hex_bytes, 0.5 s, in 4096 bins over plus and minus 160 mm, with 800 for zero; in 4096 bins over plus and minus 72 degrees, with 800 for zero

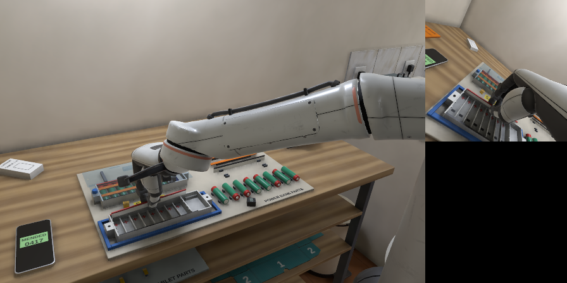R -128 488 659, -6 98 20, -50 -20 84, 0, tips 21 55 177, 33 75 178, 9 74 178, -14 61 80, -31 59 72. Base. Camera 1360, 2 45 89, 100 -4 0

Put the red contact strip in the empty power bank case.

81080E82E807850810FFF8087D681180580D807800800800800800800800800800800800800
